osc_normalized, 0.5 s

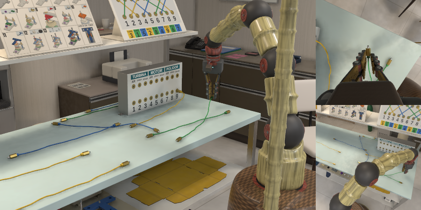R 575 -388 892, 5 -10 -99, -93 -37 -1, 13. Base. Camera -499 1280 1467, 62 -73 -30, -76 -65 0

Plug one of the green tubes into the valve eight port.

[0.325, 0.111, 0.079, -0.034, -0.014, 0.586, 1.00, 0.000, 0.000, 0.000]
